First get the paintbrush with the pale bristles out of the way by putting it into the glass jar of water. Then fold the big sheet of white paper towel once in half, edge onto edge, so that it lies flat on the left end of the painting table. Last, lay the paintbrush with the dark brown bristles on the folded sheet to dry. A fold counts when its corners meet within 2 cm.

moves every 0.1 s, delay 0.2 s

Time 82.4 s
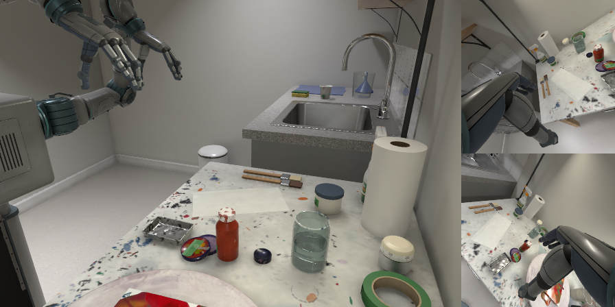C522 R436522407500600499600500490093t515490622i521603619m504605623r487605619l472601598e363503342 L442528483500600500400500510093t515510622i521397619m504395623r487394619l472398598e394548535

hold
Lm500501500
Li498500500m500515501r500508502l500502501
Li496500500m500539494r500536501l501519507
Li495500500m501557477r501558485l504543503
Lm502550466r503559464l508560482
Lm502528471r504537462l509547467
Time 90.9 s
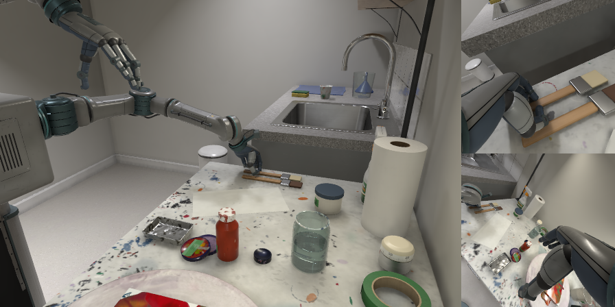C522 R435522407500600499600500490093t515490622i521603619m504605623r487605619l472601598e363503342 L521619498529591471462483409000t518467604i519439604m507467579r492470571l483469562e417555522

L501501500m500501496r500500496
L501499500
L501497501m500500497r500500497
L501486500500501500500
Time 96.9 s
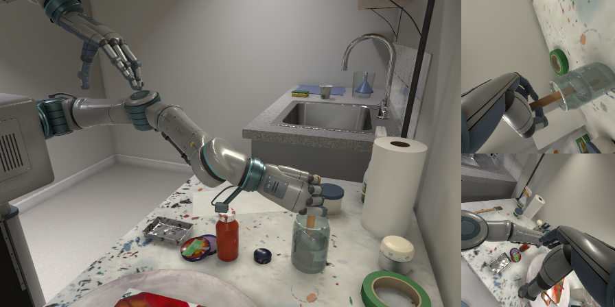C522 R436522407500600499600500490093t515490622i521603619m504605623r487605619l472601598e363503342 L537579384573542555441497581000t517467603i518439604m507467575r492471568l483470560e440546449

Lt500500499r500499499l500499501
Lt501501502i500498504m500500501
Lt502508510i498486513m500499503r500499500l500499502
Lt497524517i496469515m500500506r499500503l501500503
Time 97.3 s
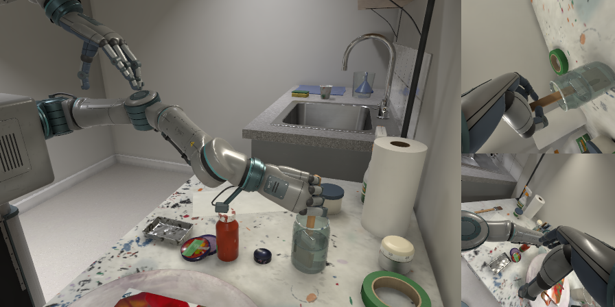C522 R436522407500600499600500490093t515490622i521603619m504605623r487605619l472601598e363503342 L537579384573541555441496581000t517467603i518439604m507467575r492471568l483470560e440546448

Lt498534516i498464509m499497508r499500503l500500506
Lt499529508i500476502m499497508r500499503l500499508
Lt500519502m500498506r500499503
Lt499510500i500495499r500499503l500498505
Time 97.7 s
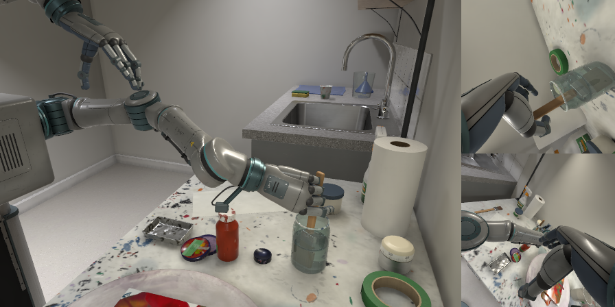C522 R436522407500600499600500490093t515490622i521603619m504605623r487605619l472601598e363503342 L537579383573541555441496581037t516490620i515409620m507466581r492470571l483469563e440546448

Lt499505500r499499503l500499502
Lt499496500i499502501r500500503l500499502
L498498499t500489500i500510503r500500502
L495496497t500489500i500511503
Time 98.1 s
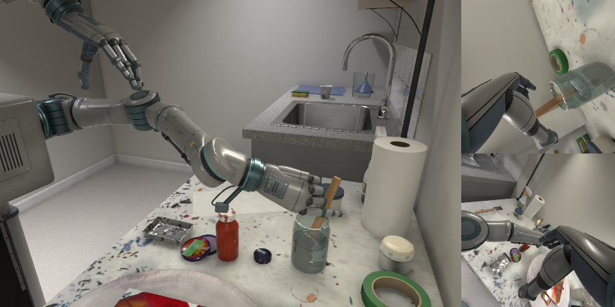C522 R436522407500600499600500490093t515490622i521603619m504605623r487605619l472601598e363503342 L537579383573541555441496581064t515509622i516397619m507464587r491469576l482468569e440546448

L490491492t500490499i500511502
L484486488t500489500i500512502
L479480485499500500500t500490500i500510501
L476477486498499501500t500492500i500514501
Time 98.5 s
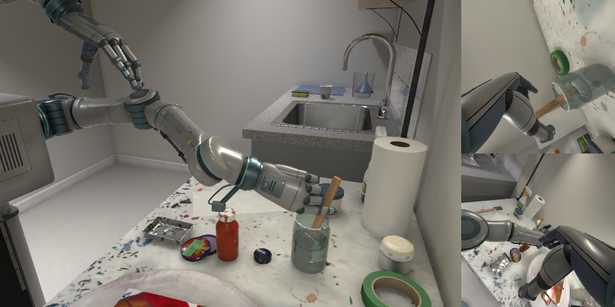C522 R436522407500600499600500490093t515490622i521603619m504605623r487605619l472601598e363503342 L535577382573541555441496581046t515497622i515409622m507464587r491469578l482467570e439544448

L475481497495495502500t500494500i500513500e500491506
L477489511491492504500t500495500e503494517
L480500527487489506500t500495500i500506500e505496530
L482509540484485508500t500493500e506501537
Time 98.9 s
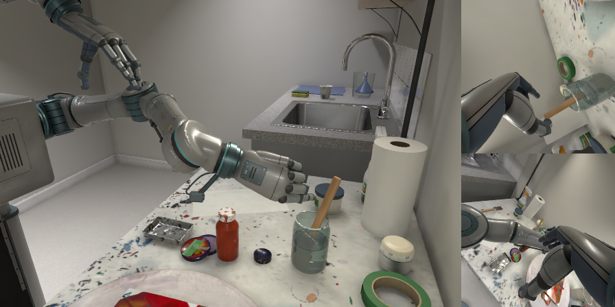C522 R436522407500600499600500490093t515490622i521603619m504605623r487605619l472601598e363503342 L524569377571544555439498579027t515486622i515425623m507464587r491469578l482467570e439540449

L483514547482483509500t500492500
L484515549481483509500t500499500i500502500
L484515550481483508500t500497499i500506499m500500499r500500498l501500500
L483515549482483508500t500496500i499500500m499500500r500500499l501500501
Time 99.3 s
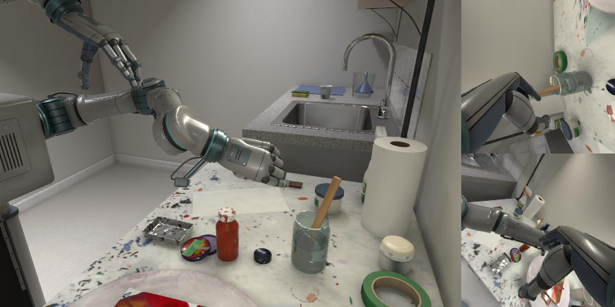C522 R436522407500600499600500491093t515490622i521603619m504605623r487605619l472601598e363503342 L515572392554564555424508565016t515479622i515431623m507464587r491469578l482467570e441539465

L483516549482483509500e492508547
L484516549481484510500i500497500m500500501l500500501e489512547
L484516550481484509500
L483516551481483509500
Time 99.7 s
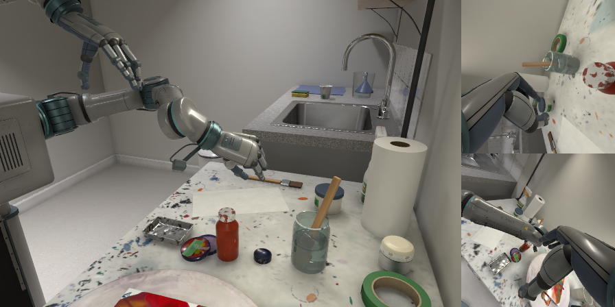C522 R436522407500600499600500491093t515490622i521603619m504605623r487605619l472601598e363503342 L507579413533583545410513542012t516475622i515432623m506464586r492468578l482468570e439541485

L482517551481483509500
L482517550481483509500
L484516547483484509500
L485514542485486508500
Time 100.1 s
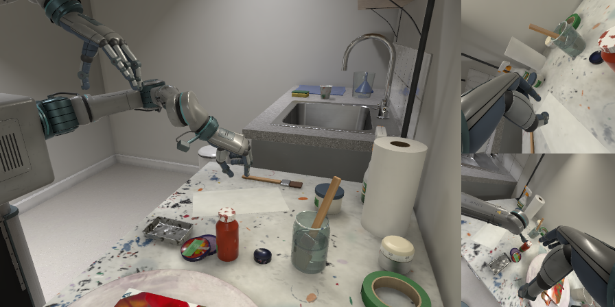C522 R436522407500600499600500491093t515490622i521603619m504605623r487605619l472601598e363503342 L499586434513596524402509516011t516474622i515432623m506464587r492468578l482468570e430546506

L489510532488490506500
L493506520493494504500
L497504509497497502500
hold
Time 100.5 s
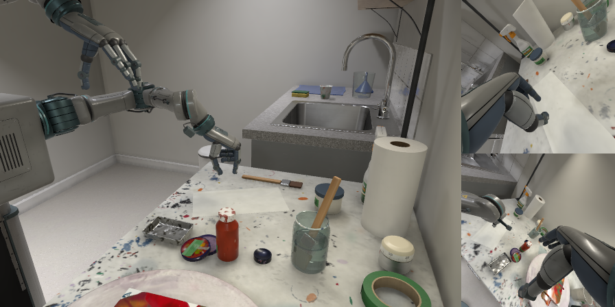C522 R436522407500600499600500491093t515490622i521603619m504605623r487605619l472601598e363503342 L492592451499600502400500494011t516474622i515432623m506464587r492468578l482468570e417550521

L500501500
hold
L500500501
R500499500
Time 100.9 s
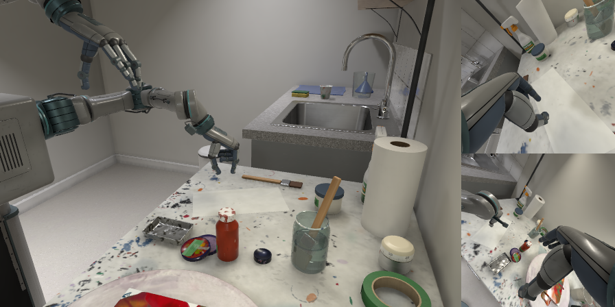C522 R436522407500600499600500490093t515490622i521603619m504605623r487605619l472601598e363503342 L491593453498600500400498492011t516474622i515432623m506464587r492468578l482468570e415551523

R500496500e500496500 Le500497500
R500493500e500492500 Le500494500
R500490500e500490499 Le500491500
R500488500e500488499 L500501500e500489500
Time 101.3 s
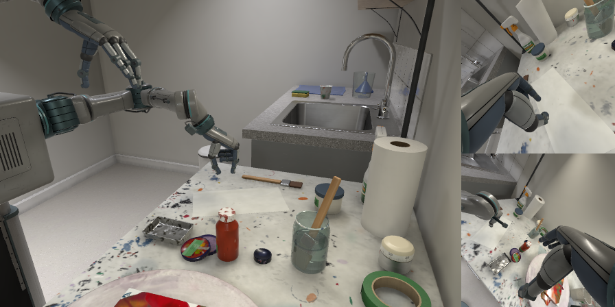C522 R436521407500600499600500490093t515490622i521603619m504605623r487605619l472601598e363503342 L492593453498600500400498492011t516474622i515432623m506464587r492468578l482468570e415550523

R500486500e500485500 Le500487500
R500484500e500483500 Le500486500
R500482500e500482500 Le500484500
R500480500e500481500 Le500483500
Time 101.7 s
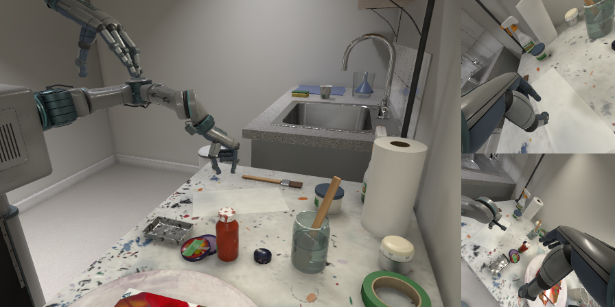C522 R436515407500600499600500490093t515490622i521603619m504605623r487605619l472601598e363497342 L492593453498600500400498492011t516474622i515432623m506464587r492468578l482468570e415546523

R500480500e500480500 Le500483500
R500479500e500480500 Le501482499
R500479500e500479500 Le501482499
R500480500e500479500 Le501482499
